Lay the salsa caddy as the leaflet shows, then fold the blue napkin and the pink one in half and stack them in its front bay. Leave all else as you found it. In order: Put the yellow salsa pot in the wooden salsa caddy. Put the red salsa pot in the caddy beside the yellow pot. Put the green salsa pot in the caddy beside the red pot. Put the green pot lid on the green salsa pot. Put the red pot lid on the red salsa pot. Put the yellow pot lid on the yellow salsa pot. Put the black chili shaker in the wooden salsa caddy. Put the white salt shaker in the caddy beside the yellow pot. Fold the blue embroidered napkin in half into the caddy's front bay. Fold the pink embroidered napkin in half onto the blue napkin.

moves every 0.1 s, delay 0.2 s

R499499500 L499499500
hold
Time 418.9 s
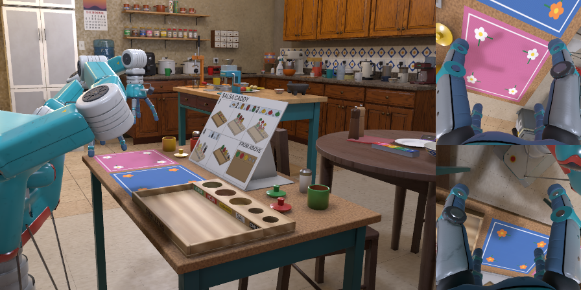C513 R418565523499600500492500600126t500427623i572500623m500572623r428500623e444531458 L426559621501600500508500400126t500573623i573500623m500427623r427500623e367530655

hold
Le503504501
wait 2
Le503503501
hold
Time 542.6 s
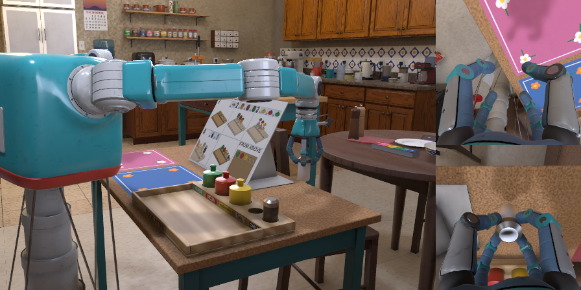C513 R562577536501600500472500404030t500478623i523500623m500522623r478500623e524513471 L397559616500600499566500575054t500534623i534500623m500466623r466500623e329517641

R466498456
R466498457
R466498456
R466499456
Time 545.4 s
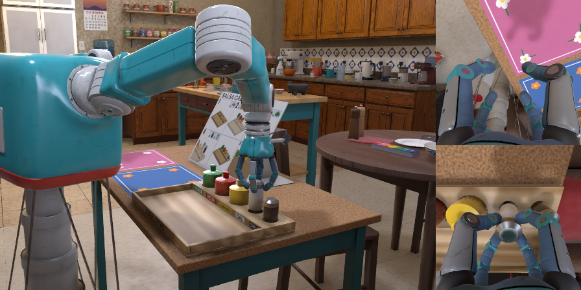C513 R525581486500600500471500404030t500478623i522500623m500522623r479500623e504497424 L396559616501600499566500575054t500534623i534500623m500466623r466500623e329517641

R500507500500499500500i484498493m499485494r516498493
R500508499i484498493m499485494r516498493
R499507499i484498493m499485494r516498493
R499505500i484498493m499485494r516498493
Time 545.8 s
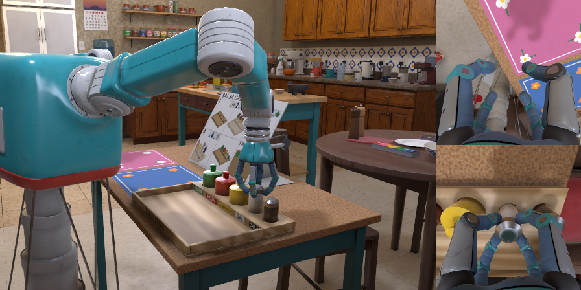C513 R525585487500600500472500404030t500478623i522500623m500522623r479500623e505498424 L396559616501600499566500575054t500534623i534500623m500466623r466500623e329517641

R500502500i484498493m499485493r516498493
Ri484498493m499485493r516498493
Ri484498493m499485493r516498493
Ri484498493m499485494r516498493
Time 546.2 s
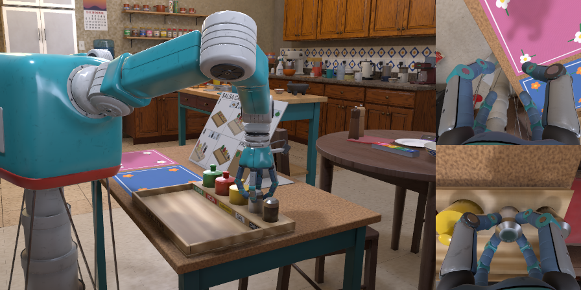C513 R525587487500600500472500404030t500478623i522500623m500522623r479500623e506499425 L396559616501600499566500575054t500534623i534500623m500466623r466500623e329516641

Rt500508497i488499495m499489495r512499495 L500499499500501500500t500504500i504500500m500496500r496500500
Rt500503499i496500499m500496499r504500499 L502500498500504501500t500513500i513500500m500488500r488500500
R499498500t500499500i501500500m500501500r499500500 L506502497501508501500t500520500i521500500m500480500r480500500
R500490500t500498500i502500500m500502500r498500500 L510503495501511501500t500521500i522500500m500478500r479500500
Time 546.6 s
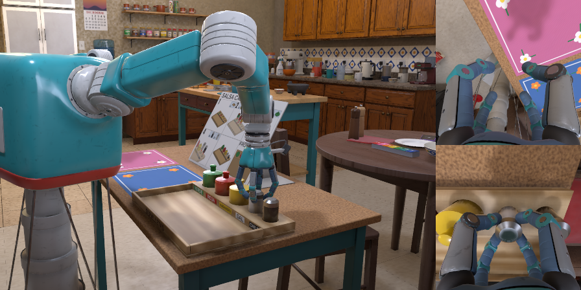C513 R525587487500600500472500404031t500478623i523500623m500522623r478500623e506499425 L397559616500600499567500575058t500536623i535500623m500464623r464500624e330517641

R500481500t500497500i503500500m500503500r497500500 L512504493501512501500r485500499
R498470501t500496500i504500500m500504500r496500500 L514505492501513502500
R493465505t500491500i508500500m500509500r491500500 L516506491501514502500
R481473517 L517506491501515501500m500499500
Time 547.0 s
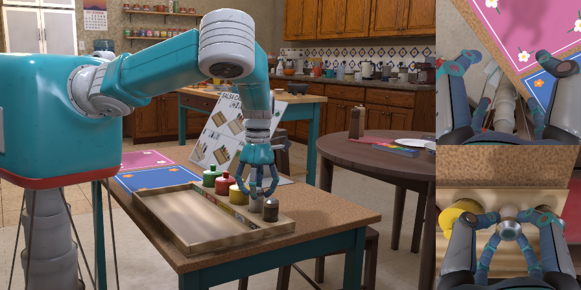C513 R525582487500600500472500404036t500475623i525500623m500525623r476500623e504497423 L401561613498600501578501563102t500558623i558500623m500442623r443500624e338519642

R469484530499501500500i506500500r494500500 L517507491501516501500e524500499
R463492536498501500500i503500500 L517506492501516502500e523494499
R462497537498500499500r498500500e527512534 L517506491501516502500e525496499
R461499537498500499500 L516506491502517502500
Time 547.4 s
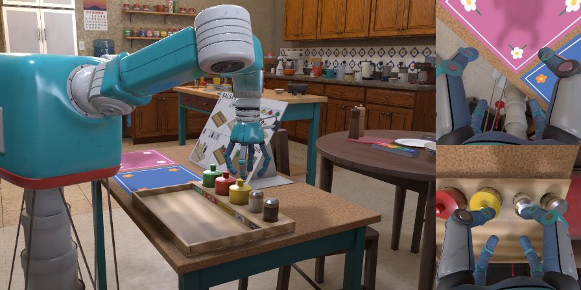C513 R516572496501600499472499404052t500467623i533500623m500533623r468500623e508499428 L408565610496600503590502544105t500559623i559500623m500441623r441500623e348520642

R461498537498500499500 L516506491502517502500
R461499537497500500500 L517507491501516502500
R462499537497500499500 L517507491501516501500
R461499537497501499500e515510566 L516506491501516501500
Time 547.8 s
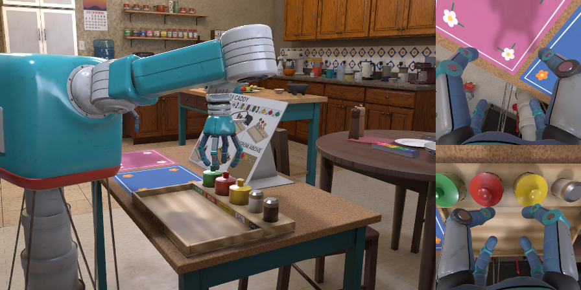C513 R499571512503600495472496404053t500467623i534500623m500533623r466500623e520505449 L416568606493600507598505520105t500559623i559500623m500441623r441500623e359521640

R461499537498501499500 L516506491501516502500
R461499537498500499500 L516507491501515502500e521498493
R461500536498500499500 L516507491501514502500e520491493
R461500536498500499500 L516507491501513501500e519493493
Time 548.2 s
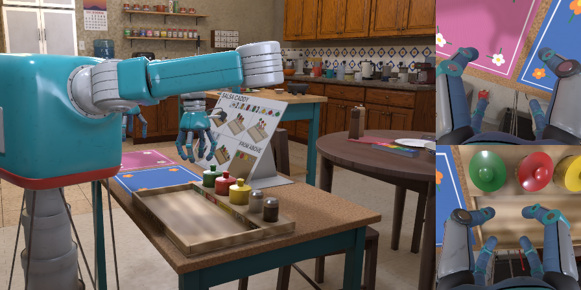C513 R483572528505599491471493404053t500467623i534500623m500533623r466500623e523509478 L423571603492599510600508496105t500559623i559500623m500441623r441500623e368522637

R462501535498500500500 L515507491501512501500
R466504532498500500500 L514506492501510501500
R472507527498500499500 L512506494500508501500
R481511517 L508506495
